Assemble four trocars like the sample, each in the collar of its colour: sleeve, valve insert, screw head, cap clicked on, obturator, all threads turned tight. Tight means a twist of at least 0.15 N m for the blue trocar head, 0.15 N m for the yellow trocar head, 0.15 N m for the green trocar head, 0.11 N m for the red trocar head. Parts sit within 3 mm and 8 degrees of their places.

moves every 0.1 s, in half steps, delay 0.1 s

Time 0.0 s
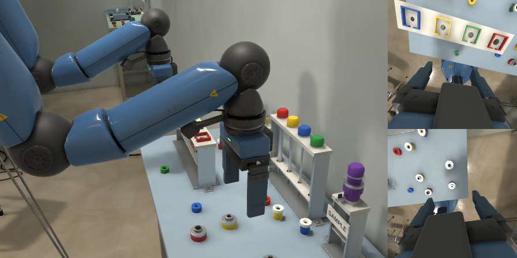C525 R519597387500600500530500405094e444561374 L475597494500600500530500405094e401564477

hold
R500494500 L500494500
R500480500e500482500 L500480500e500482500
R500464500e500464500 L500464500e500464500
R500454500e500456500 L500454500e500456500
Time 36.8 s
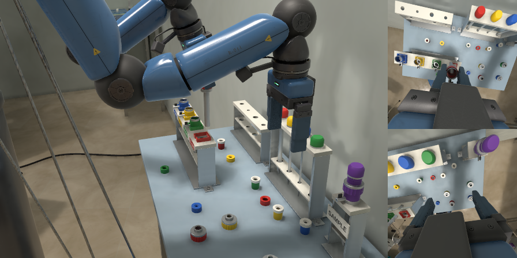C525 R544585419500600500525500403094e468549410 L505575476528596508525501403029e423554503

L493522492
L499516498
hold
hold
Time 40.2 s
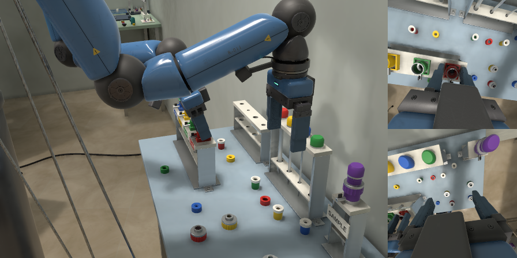C525 R544585419500600500525500403094e468549410 L504608474529595508525500403042e415555506

L498470501
L498454501499498503500
L499446503499494505500
L504456514499490505500
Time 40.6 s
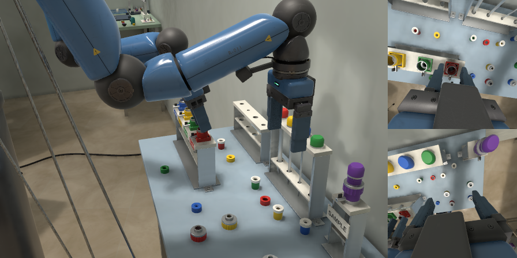C525 R544585419500600500525500403094e468549410 L503599474527596508527500404042e417555506

L510480532499490505500
L516502551497490507500
L522514571498488508500
L525520585498486508500
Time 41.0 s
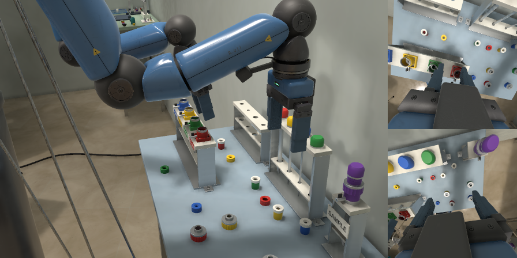C525 R544585419500600500525500403094e468549410 L507598485522597508535500406042e420555506

L527524591496486509500
L529524595496484509500
L531524594496484509500
L529528587496484509500
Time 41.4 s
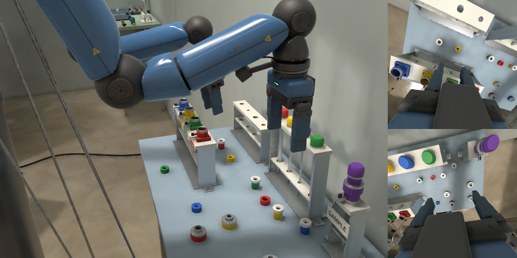C525 R544585419500600500525500403094e468549410 L513604506514599507545500411042e426554509

L525540581496484509500
L518558564495482510500
L510578540495482510500
L504586519495484508500
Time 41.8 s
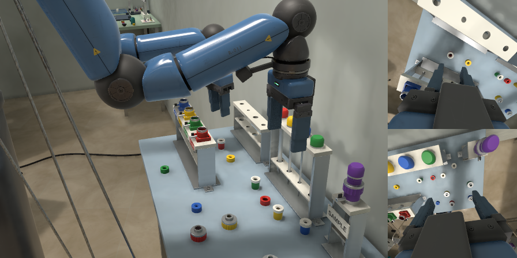C525 R544585419500600500525500403094e468549410 L517617520505600503557500418042e435551512

L500580504496486505500
L497564499496490505500
L499542498498494504500
L499524498498496501500
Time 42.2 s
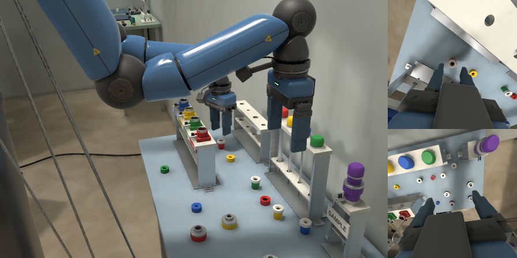C525 R544585419500600500525500403094e468549410 L517631521500600501563500423042e441549514

L499510498
hold
hold
hold
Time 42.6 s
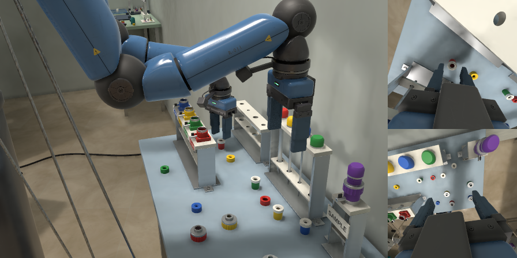C525 R544585419500600500525500403094e468549410 L517632520500600500564500423042e441549514

hold
L500512500
L500522500
L500524500
L498520501501500502460
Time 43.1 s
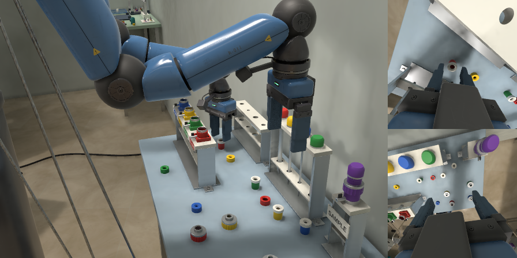C525 R544585419500600500525500403094e468549410 L517636520500600500564500423042e443548514

L500512500501500502460
L500504500500500500460
L500502500500500500464
hold
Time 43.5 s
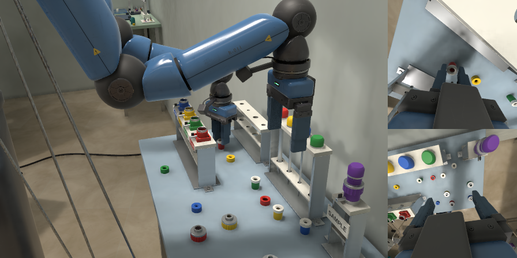C525 R544585419500600500525500403094e468549410 L517638520500600501564501423024e444548514

hold
hold
hold
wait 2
L498480501500506500500
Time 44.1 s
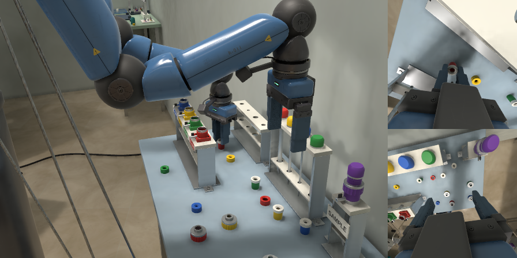C525 R544585419500600500525500403094e468549410 L517638520499600501564501423024e444548514

L498456497500516500500
L497432488500528500500
L493414476500538500500
L484410458500544500500
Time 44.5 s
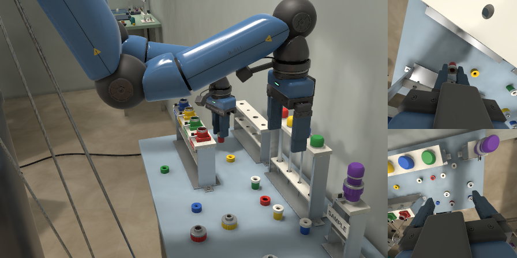C525 R544585419500600500525500403094e468549410 L517627519500600501551501414024e438550512

L480414440500546500500
L475424424500546500500
L472434414499546503500
L471444410499544503500
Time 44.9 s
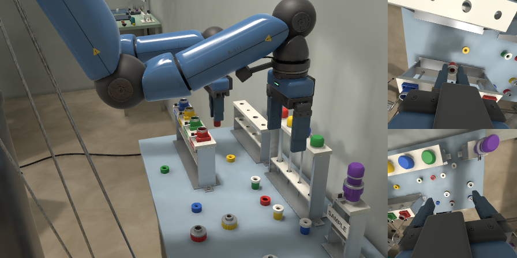C525 R544585419500600500525500403094e468549410 L512609505501600501519501402024e431552509

L471446410498542501500
L470446411498542501500
L471448413500542500500
L476458426500536500500
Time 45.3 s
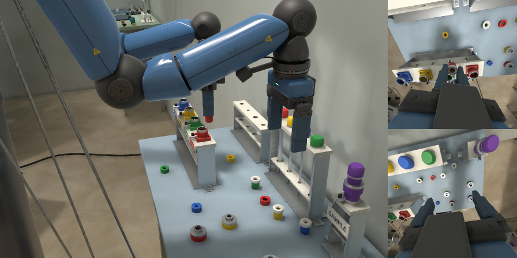C525 R544585419500600500525500403094e468549410 L506597485501600501486501401024e429553504

L482472443498528501500
L489494462498522501500
L496512481500516500500
L497512495500510500500
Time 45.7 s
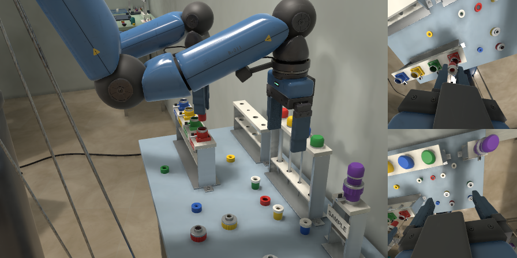C525 R544585419500600500525500403094e468549410 L502593474501600500466501406024e429553502

hold
hold
L500500500
hold
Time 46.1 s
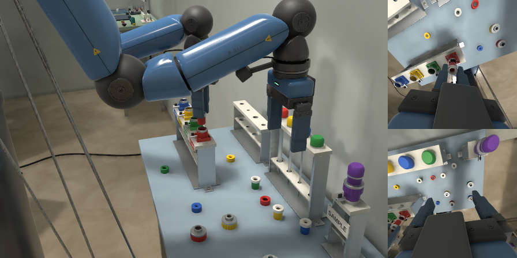C525 R544585419500600500525500403094e468549410 L502594474501600500464501407024e429553502

hold
L501510497501498502500
L501522497
L500526500
L500528500
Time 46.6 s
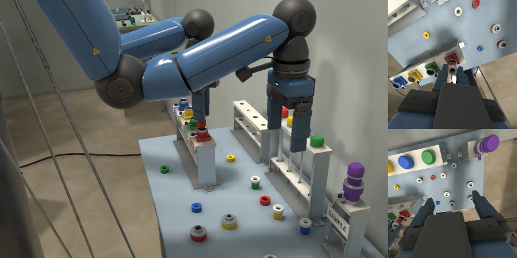C525 R544585419500600500525500403094e468549410 L502597474500600501465501406024e429553502

L500530500
L498534501
L498544501
L498550501
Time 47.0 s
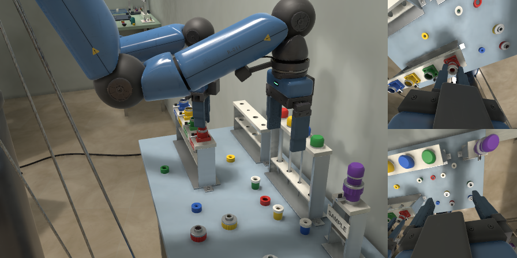C525 R543585419500600500525500403094e468549410 L502602474501600501465501406024e428553502

L498538501
hold
L498532501
hold
hold
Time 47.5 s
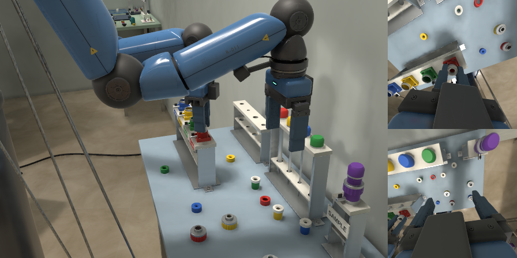C525 R543585419500600500525500403094e468549410 L502604474501600501465501406024e429553502

R504516514500500500460 L498518501
R501534532500500500460 L498506501500500504516
R497550549500498500460 L498502501
R492558561500498500460 L498500501
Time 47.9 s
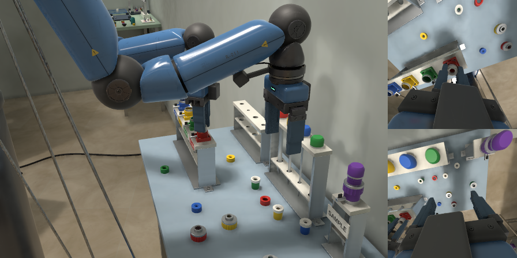C525 R543592425500600500525500403072e466550412 L502604474499600501465501406024e429553502

R487566571500498500467 L499484503
R484572575 L498468508499498498500
R487574575502498499500 L498468524499494498500
R487574575 L498480548500490500500
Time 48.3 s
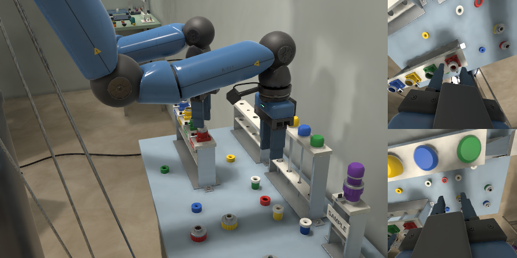C525 R540608441500600500527500404039e464550416 L502599476500600500467500406040e428553503

R489574574502498499500 L499488573500488500500
R489574574 L496492591501488502500
R488568570500498500500 L495494601501486502500
R491562559 L497494604500486500500
